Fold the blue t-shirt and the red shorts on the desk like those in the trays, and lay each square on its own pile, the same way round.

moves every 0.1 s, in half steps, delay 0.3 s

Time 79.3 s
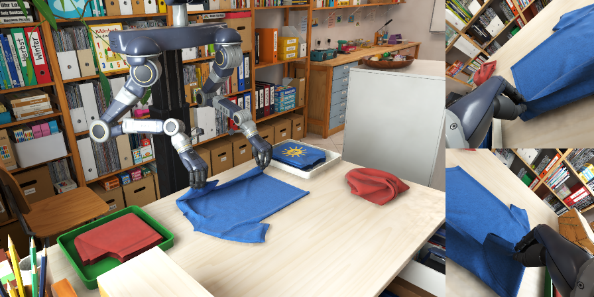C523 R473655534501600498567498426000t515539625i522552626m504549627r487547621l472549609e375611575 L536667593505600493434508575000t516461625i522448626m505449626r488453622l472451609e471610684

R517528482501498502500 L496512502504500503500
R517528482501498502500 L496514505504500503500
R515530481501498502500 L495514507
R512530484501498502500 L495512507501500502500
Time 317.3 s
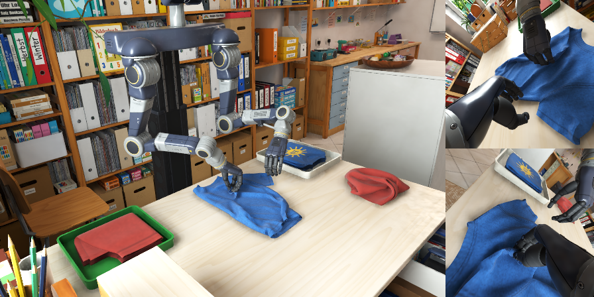C523 R501675561496600498590504543000t517542625i524554626m504549625r487547622l472549609e406626576 L545661571501600500549500587037t515479624i521427626m504427625r488427622l472425609e499628638

L491518555501502502500
L491516543
L493512529
L495506516
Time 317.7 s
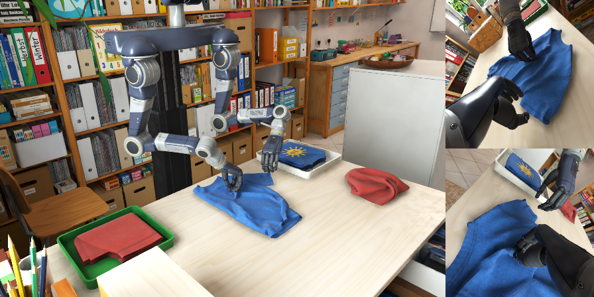C523 R501675561496600498590504543000t517542625i524554626m504549625r487547622l472549609e406626576 L543665585501600499550500587037t515479624i521427626m504427625r488427622l472425609e491628643

L497504506
hold
hold
L501508502
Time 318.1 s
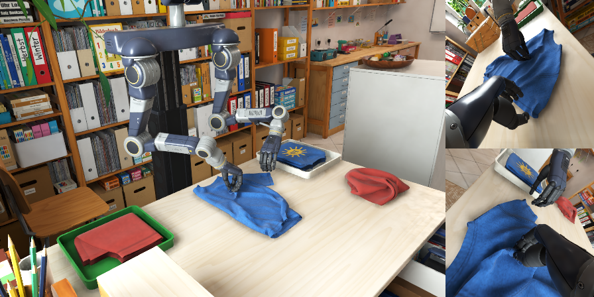C523 R501675561496600498590504543000t517542625i524554626m504549625r487547622l472549609e406626576 L542666591500600500550500586037t515479624i521427626m504427625r488427622l472425609e487627645

L504514503
L504520503
L504524503
L504526503
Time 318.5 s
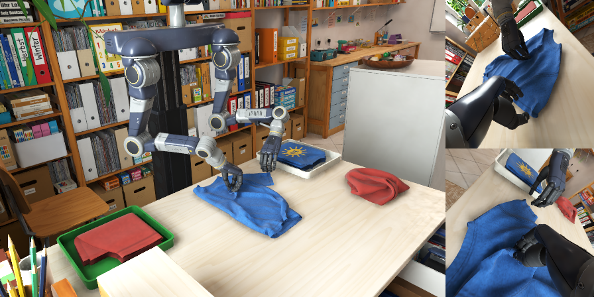C523 R501675561496600498590504543000t517542625i524554626m504549625r487547622l472549609e406626576 L542667591500600500550500586037t515479624i521427626m504427625r488427622l472425609e488627645

L501526502
L499526503
L499526503
L498522501
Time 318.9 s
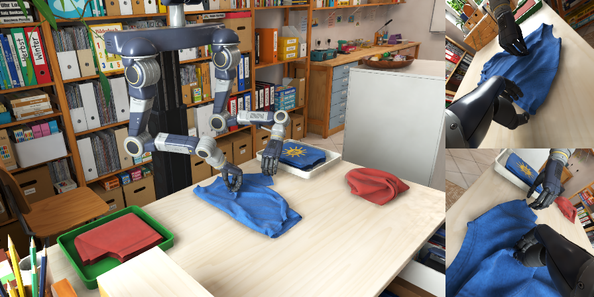C523 R501675561496600498590504543000t517542625i524554626m504549625r487547622l472549609e406626576 L544672591500600500550500586037t515479624i521427626m504427625r488427622l472425609e488628644

L498518501
hold
L497508504
Lm500500501
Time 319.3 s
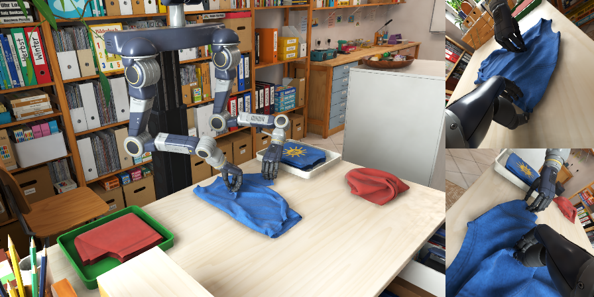C523 R501675561496600498590504543000t517542625i524554626m504549625r487547622l472549609e406626576 L544677591500600500550500586036t515479624i521428626m504427625r488427622l472425609e488628644

hold
Lt500496500i500504500m500503500r500504500l500504500
Lt500495500i500505500m500505500r500505500l500505500
Li500505500r500505500l500505500
Lt500496500i500505500m500505500r500505500l500505500
Lt500496500i500505500m500505500r500505500l500505500
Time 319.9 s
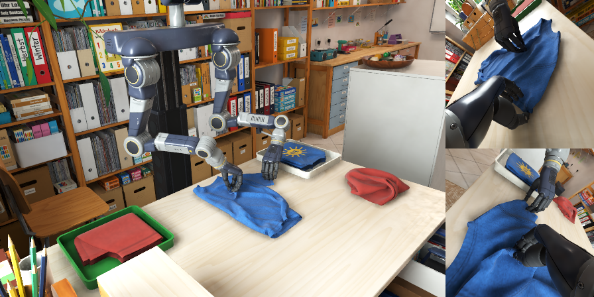C523 R501675561496600498590504543000t517542625i524554626m504549625r487547622l472549609e406626576 L544677590500600499550501586035t515479624i521428625m504428625r488427622l472425609e488628644

Lt500496500i500505500m500505500r500505500l500505500
Lt500496500i500506500m500505500r500505500l500505500
Lt500496500i500506500m500505500r500505500l500505500
Lt500496500i500506500m500505500r500505500l500505500
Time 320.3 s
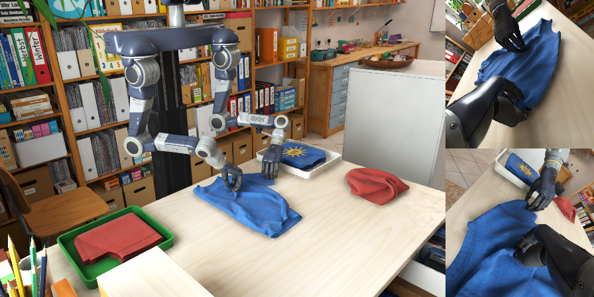C523 R501675561496600498590504543000t517542625i524554626m504549625r487547622l472549609e406626576 L544677590500600499550501586025t515473624i521433626m504434625r488434622l472432609e488628644

Lt500496500i500506500m500505500r500505500l501505500
Lt500496500i500506500m500505500r500505500l501506500
Lt500496500i500506500m500505500r500505500l500505500
Lt500495500i500507499m500505500r500505500l500505500
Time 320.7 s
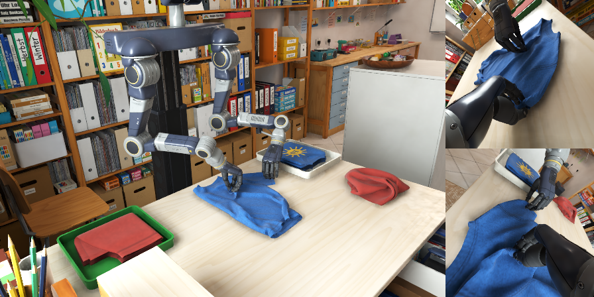C523 R501675561496600498590504543000t517542625i524554626m504549625r487547622l472549609e406626576 L544677590500600499550501586012t515468624i521440626m504441625r488441622l472439609e488628644

Lt500495500i500501499m500505500r500505500l500505500
Lt500494500m500505500r500505500l500505500
Lt500493500m500506500
Lt500492499m500500499
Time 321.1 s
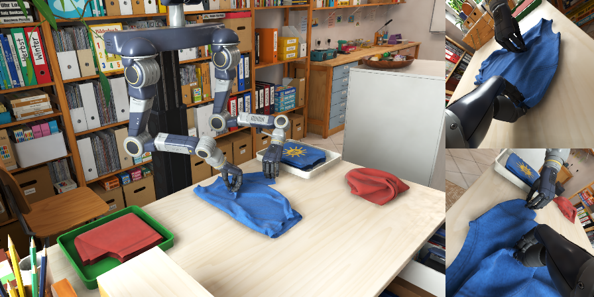C523 R501675561496600498590504543000t517542625i524554626m504549625r487547622l472549609e406626576 L544677590500600499550501586003t515464625i521445626m504446625r488447622l472445609e488628644

Lt500489497i500504499m500502499
Lt502477491i499511497m500506497
Lt503467484i498517493m501510495
Lt504465482i498518492m501510495
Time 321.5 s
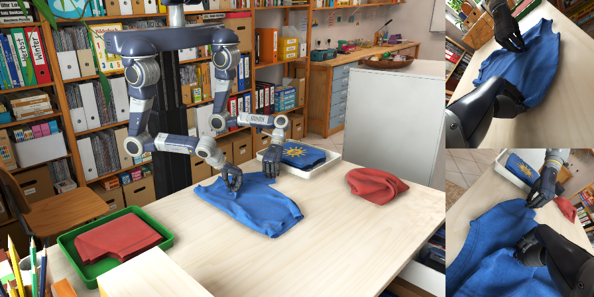C523 R501675561496600498590504543000t517542625i524554626m504549625r487547622l472549609e406626576 L544677590501600499550500586000t515462626i521445625m504450626r488452622l472451609e488628644

Li499518492m501510495
hold
hold
L499510503
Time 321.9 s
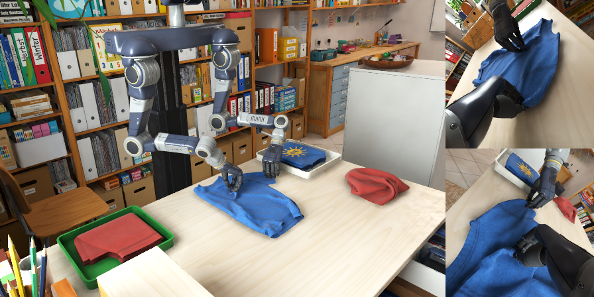C523 R501675561496600498590504543000t517542625i524554626m504549625r487547622l472549609e406626576 L544677591500600500550500586000t514459625i518445626m504450625r488453622l472451609e488628644

Li503519492
hold
hold
hold
Lt503466482
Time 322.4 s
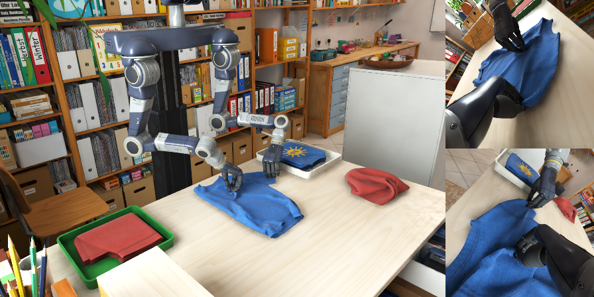C523 R501675561496600498590504543000t517542625i524554626m504549625r487547622l472549609e406626576 L544677590501600499550500586000t515459625i520445626m503452625r488453622l472451609e488628644

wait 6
L491504509502502499500
L490496512
L490492515500504500500
L489490517
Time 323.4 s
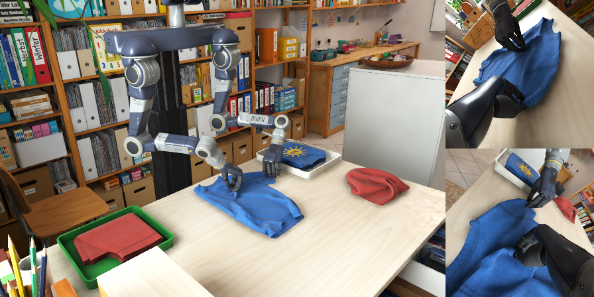C523 R501675561496600498590504543000t517542625i524554626m504549625r487547622l472549609e406626576 L544677590501600499550500587000t516458625i523445626m503454624r488453622l472451609e488628644

L486492521500504500500
L486496521500504500500
L488498520500504500500
L487500518500504500500
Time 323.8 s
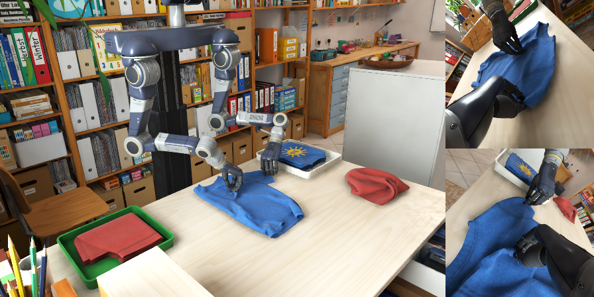C523 R501675561496600498590504543000t517542625i524554626m504549625r487547622l472549609e406626576 L542675593501600500552500585000t516457625i523444626m503454624r488453622l472451609e487627645

L490502512
hold
L499502503
hold
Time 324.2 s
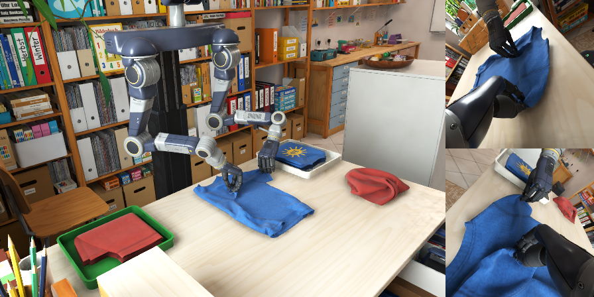C523 R501675561496600498590504543000t517542625i524554626m504549625r487547622l472549609e406626576 L540674597501600500555500584000t516457625i523444626m503454624r488453622l472451609e484627646

hold
hold
L496502502
hold
L496504502
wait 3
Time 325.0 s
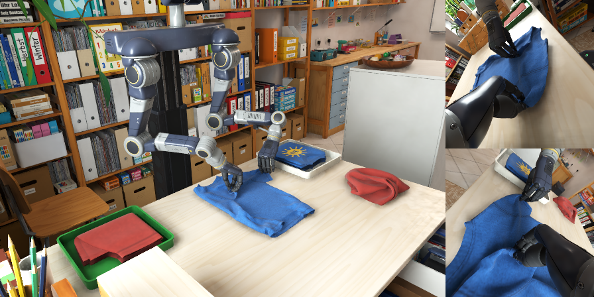C523 R501675561496600498590504543000t517542625i524554626m504549625r487547622l472549609e406626576 L540674597501600500555500584000t516457625i523444626m503454624r488453622l472451609e484627646

hold
R496500502t502529485i496483492m500495496r500502500l499502500
R496498502t500510494i498499498m500506499r500507500l498510501
R496498502t499487499i499512499m500514500r499518501l499520501
Rt499478501i499511499m501517501r500519501l500521500
R497500504t499475501i499516499m500516501r501513500l501513499
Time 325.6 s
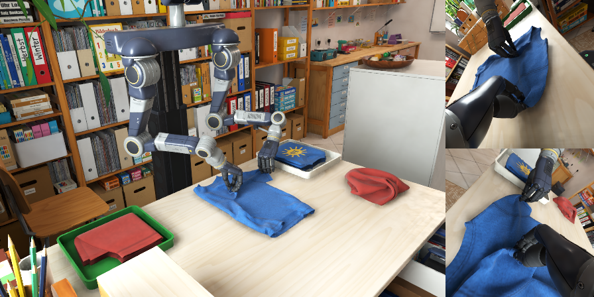C523 R501675561496600498590504543000t516543624i522555626m504550624r487548622l472550609e406626576 L540675597501600500555500584000t516457625i523444626m503454624r488453622l472451609e484627646

Rt500487501i499509500m500511501r501508499l502507499
Rt500497500i500504500m500505500r500506499
hold
R498502501l500501500
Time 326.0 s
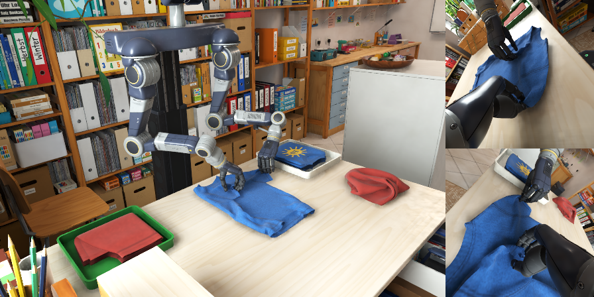C523 R501674561496600498590504543033t515522624i521571625m504569625r488568622l472572610e406626576 L540675597501600500555500584000t516457625i523444626m503454624r488453622l472451609e484627646

hold
hold
hold
hold
hold
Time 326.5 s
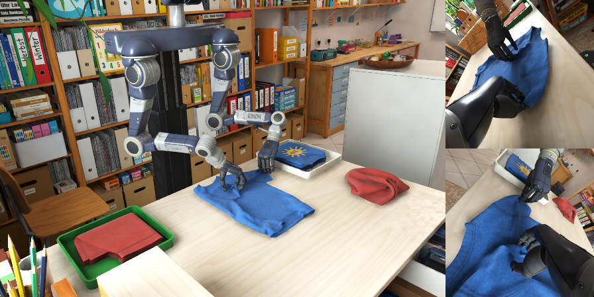C523 R501674561496600498590504543036t515521624i521572625m504572625r487573621l473575609e406626576 L540675597501600500555500584000t516457625i523444626m503454624r488453622l472451609e484627646

hold
R500502504501500497500
R502502508
R506502511503500496500
R509500513502500495500
R514500517
R518502520
R520502521
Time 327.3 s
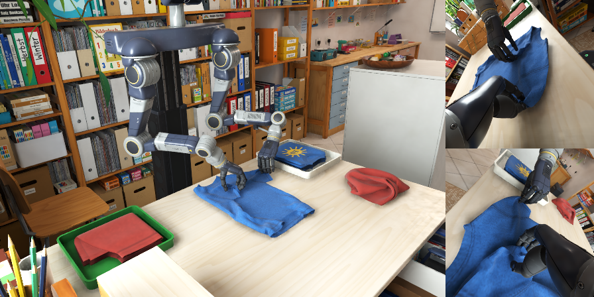C523 R502674562498600499590502543036t515521624i521572625m504572625r487573621l473575609e406626576 L540675597501600500555500584000t516457625i523444626m503454624r488453622l472451609e484627646

R520502521
R512498514
R503492505
R501480497
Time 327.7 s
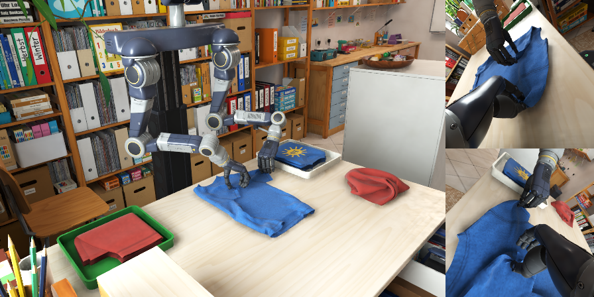C523 R506674566500600500590501543036t515521624i521572625m504572625r487573621l473575609e407627574 L540675597501600500555500584000t516457625i523444626m503454624r488453622l472451609e484627646

R502466492499500503500
R503462489
R503464485497500504500
R503476476498500505500
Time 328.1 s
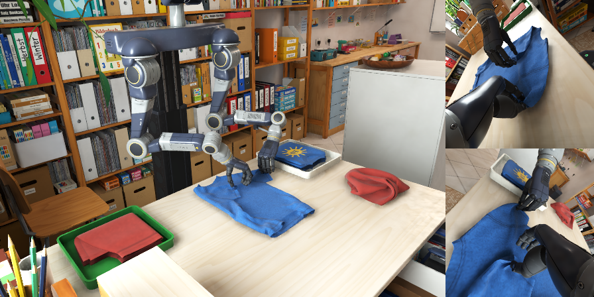C523 R509672567500600500590500543036t515521624i521572625m504572625r487573621l473575609e409627573 L540675597501600500555500584000t516457625i523444626m503454624r488453622l472451609e484627646

R500486466498500505500
R494492446497502506500
R487494430497502506500
R482496416497502506500
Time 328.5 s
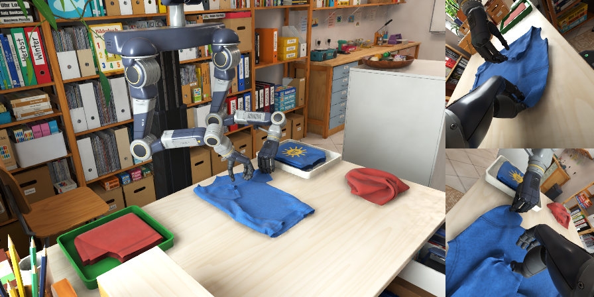C523 R510664563497600498590503543036t515521624i521572625m504572625r487573621l473575609e413628570 L540675597501600500555500584000t516457625i523444626m503454624r488453622l472451609e484627646

R481496410497504506500
R481498410497504506500
R480500416497502506500
R481502426496502509500
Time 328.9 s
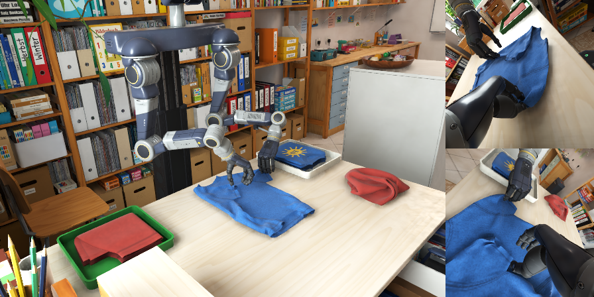C523 R508662548492600496590509542036t515521624i521572625m504572625r487573621l473575609e419628568 L540675597501600500555500584000t516457625i523444626m503454624r488453622l472451609e484627646

R484502436496504509500
R485506442496504509500
R484508449496502509500
R486510457495502507500
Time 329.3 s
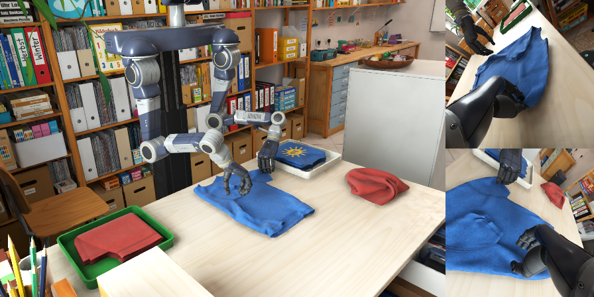C523 R504662529487599494591515539036t515521624i521572625m504572625r487573621l473575609e425628563 L540675597501600500555500584000t516457625i523444626m503454624r488453622l472451609e484627646

R489510467497502506500
R489508476498502505500
R491506484497502504500
hold
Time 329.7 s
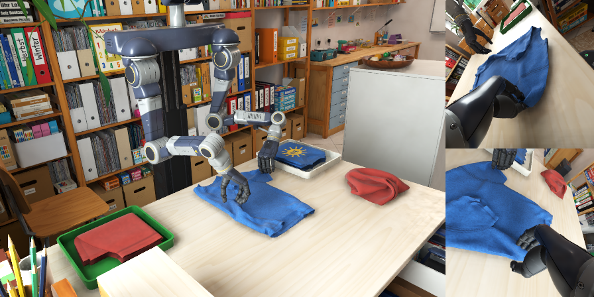C523 R501663517480598492590521537036t515521624i521572625m504572625r487573621l473575609e430627559 L540675597501600500555500584000t516457625i523444626m503454624r488453622l472451609e484627646

hold
hold
hold
hold
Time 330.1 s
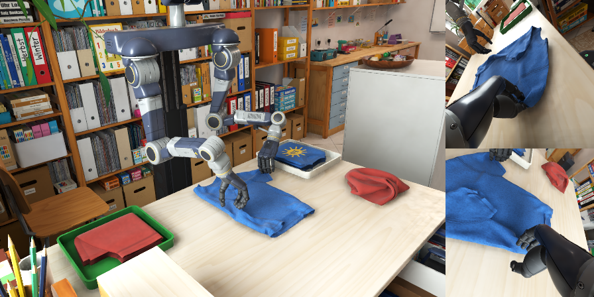C523 R500664513477597491590524535036t515521624i521572625m504572625r487573621l473575609e431627557 L540675597501600500555500584000t516457625i523444626m503454624r488453622l472451609e484627646

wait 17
R498508501
R496514500
R496520500
R497526499
R499528498
R499528498
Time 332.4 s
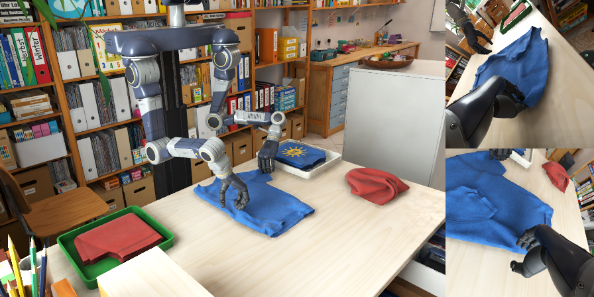C523 R500665513477597491590524536036t515521624i521572625m504572625r487573621l473575609e431627557 L540675597501600500555500584000t516457625i523444626m503454624r488453622l472451609e484627646

R504522498
R508514498
R520508499
R530504497
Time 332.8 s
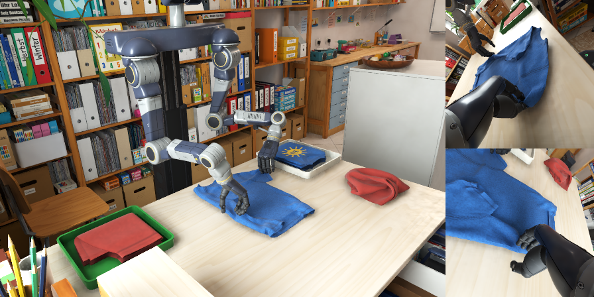C523 R500671512477597491590524535036t515521624i521572625m504572625r487573621l473575609e430627557 L540675597501600500555500584000t516457625i523444626m503454624r488453622l472451609e484627646

R532502496
R532502496
R531502495
R530500493
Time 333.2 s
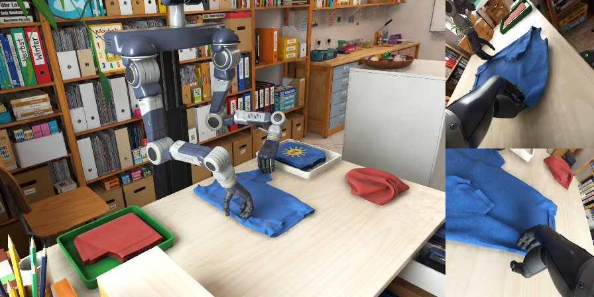C523 R504673511477597491590524535036t515521624i521572625m504572625r487573621l473575609e433626555 L540675597501600500555500584000t516457625i523444626m503454624r488453622l472451609e484627646

R528500494
R528500494
R529500491
R529500491
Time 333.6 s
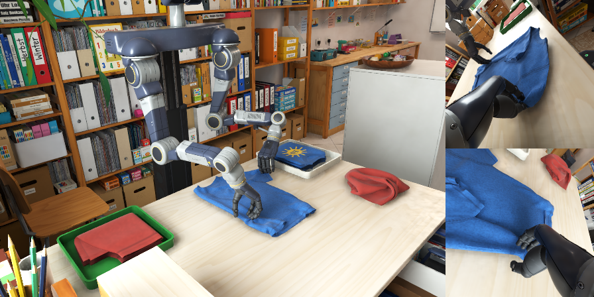C523 R512673509477597491590525536036t515521624i521572625m504572625r487573621l473575609e438624551 L540675597501600500555500584000t516457625i523444626m503454624r488453622l472451609e484627646

R528500492
R527500495
R525500496
R525498496
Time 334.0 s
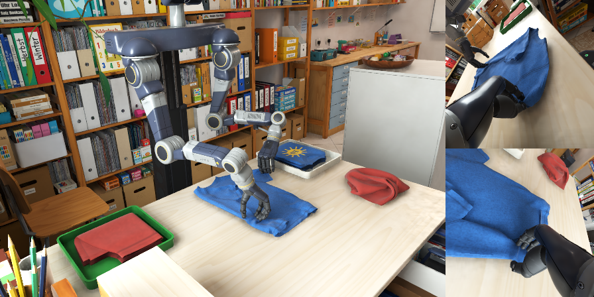C523 R519673507477597491590525535036t515521624i521572625m504572625r487573621l473575609e443622547 L540675597501600500555500584000t516457625i523444626m503454624r488453622l472451609e484627646

R524498498
R523496501
R522490502501502497500
R522484502502502495500
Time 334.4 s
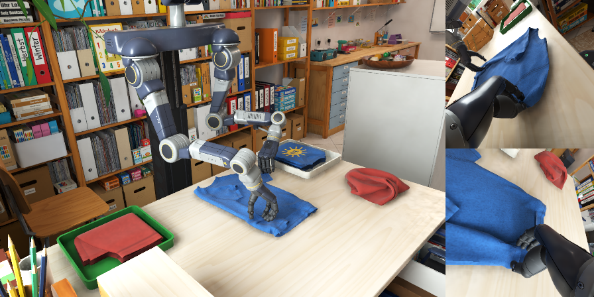C523 R525673505477597491590525535036t515521624i521572625m504572625r487573621l473575609e449619544 L540675597501600500555500584000t516457625i523444626m503454624r488453622l472451609e484627646

R520480503502502495500
R517478502502502495500
R515478503502502495500
R512482505502502495500
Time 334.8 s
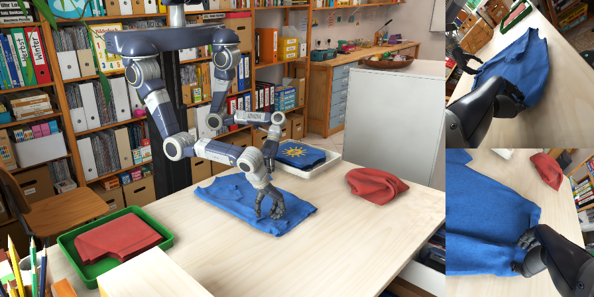C523 R530672505478597492591523535036t515521624i521572625m504572625r487573621l473575609e452616542 L540675597501600500555500584000t516457625i523444626m503454624r488453622l472451609e484627646

R507486505
R504490503501502497500
hold
R496498502
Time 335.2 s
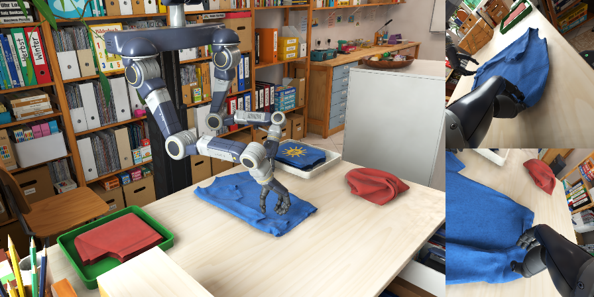C523 R535667505482598494592519534036t515521624i521572625m504572625r487573621l473575609e454615542 L540675597501600500555500584000t516457625i523444626m503454624r488453622l472451609e484627646

hold
hold
hold
hold
R506498508501500497500
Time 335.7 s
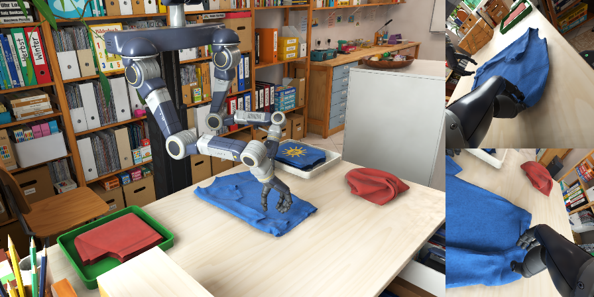C523 R536665505483598494593518533036t515521624i521572625m504572625r487573621l473575609e455615542 L540675597501600500555500584000t516457625i523444626m503454624r488453622l472451609e484627646

R518494513
R531490520502502495500
R540490524502502492500
R545492524502502492500
R545494526502504492500
R543496525502504492500
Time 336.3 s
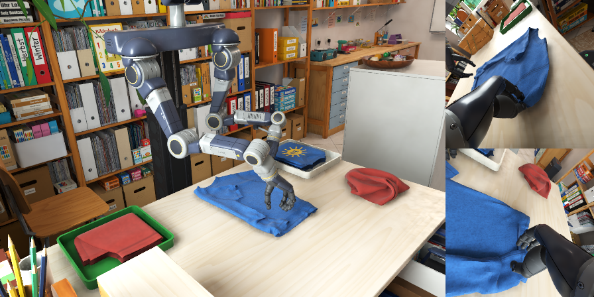C523 R541664507485599495593515533036t515521624i521572625m504572625r487573621l473575609e457614542 L540675597501600500555500584000t516457625i523444626m503454624r488453622l472451609e484627646

R541496526502502490500
R543496525500502491500
R544496526500504491500
R544496526502504490500
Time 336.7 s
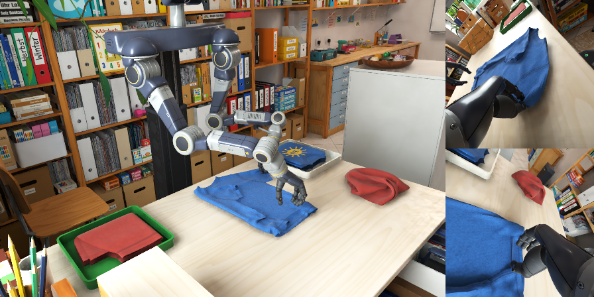C523 R552663512491600498595509531036t515521624i521572625m504572625r487573621l473575609e462610542 L540675597501600500555500584000t516457625i523444626m503454624r488453622l472451609e484627646

R543498525501504488500
R535494520499502489500
R523490513500502491500
R511486508
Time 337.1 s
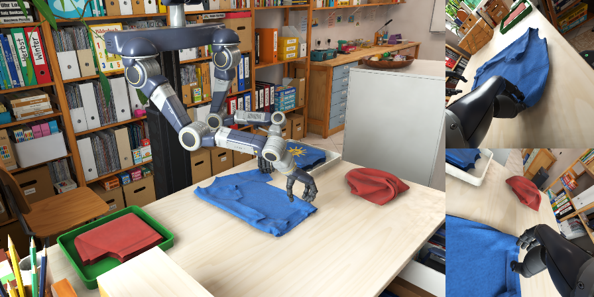C523 R563664517496600499596504528036t515521624i521572625m504572625r487573621l473575609e468607543 L540675597501600500555500584000t516457625i523444626m503454624r488453622l472451609e484627646

hold
R497476499496500493500
hold
hold
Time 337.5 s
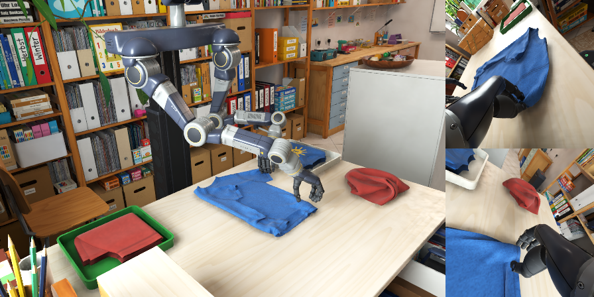C523 R569666521499600501596501527036t515521624i521572625m504572625r487573621l473575609e472603544 L540675597501600500555500584000t516457625i523444626m503454624r488453622l472451609e484627646

hold
hold
R503472496
R502470495
R503470496
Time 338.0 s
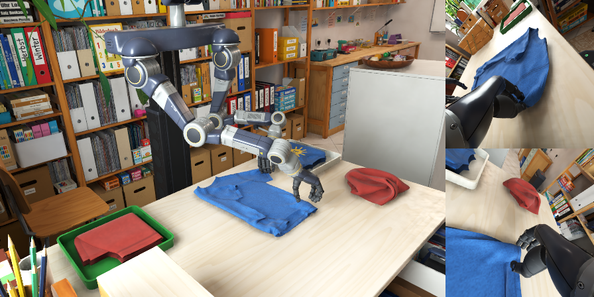C523 R568666521499600500596501527036t515521624i521572625m504572625r487573621l473575609e471604544 L540675597501600500555500584000t516457625i523444626m503454624r488453622l472451609e484627646

hold
hold
hold
L496500502
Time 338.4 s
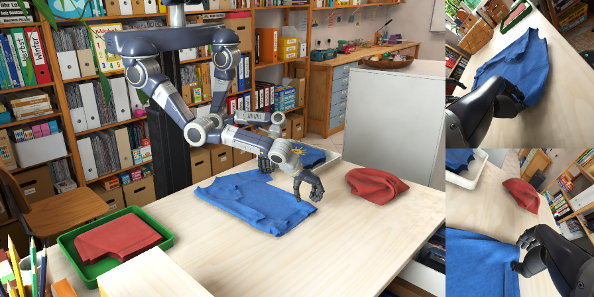C523 R569666520499600500596501527036t515521624i521572625m504572625r487573621l473575609e471603544 L540675597501600500555500584000t516457625i523444626m503454624r488453622l472451609e484627646

R499474498e527472488 Le528516485
R499476498e525486487 L496500502e530526484
R498480501497500495500e525494484 Le532536483
R499482498498500496500e525498482 Le533540480
R498484501e526500481 Le533544480
R497486499e524500481 Le533542482
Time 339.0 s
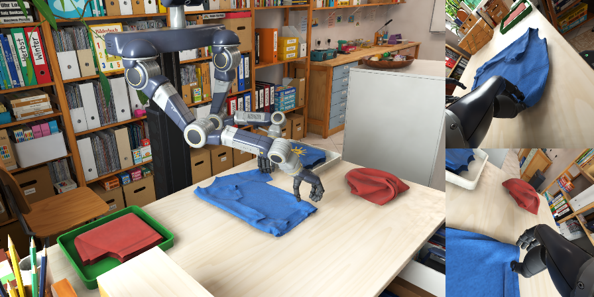C523 R569666520499600500596500527036t515521624i521572625m504572625r487573621l473575609e471606545 L540675597501600500555500584000t516457625i523444626m503454624r488453622l472451609e484629646

R496490500499500498500e525496482 Le535538481
R496492500e526490481 L496502502e533534482
Re525484482 Le532524483
hold
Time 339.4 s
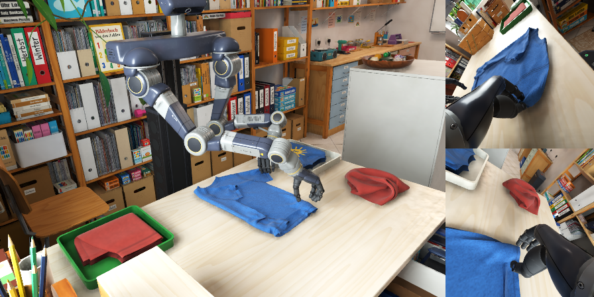C523 R569666521500600500596500527036t515521624i521572625m504572625r487573621l473575609e471614545 L540674597501600500555500584000t516457625i523444626m503454624r488453622l472451609e485636646

hold
R502496504499502498500
R509502504497502499500
R513506507496502497500
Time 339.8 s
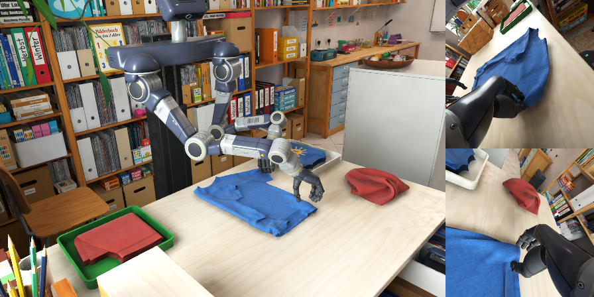C523 R569666521499600500596501527036t515521624i521572625m504572625r487573621l473575609e471618544 L540674597501600500555500584000t516457625i523444626m503454624r488453622l472451609e485641645

R513506507496502497500
R509508504496502497500
R504506503496502497500
R501506502
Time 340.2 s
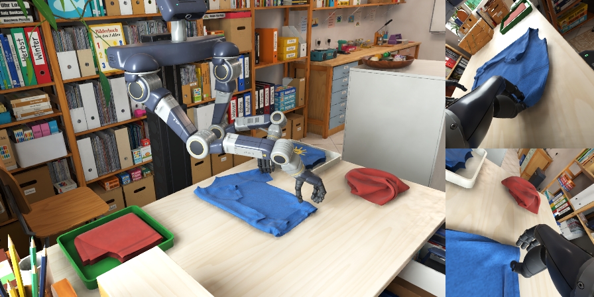C523 R571668521499600500597501526036t515521624i521572625m504572625r487573621l473575609e473615544 L540674597501600500555500584000t516457625i523444626m503454624r488453622l472451609e485641645

R498504501496500497500
R494502501
R492494502498500496500
R492488502
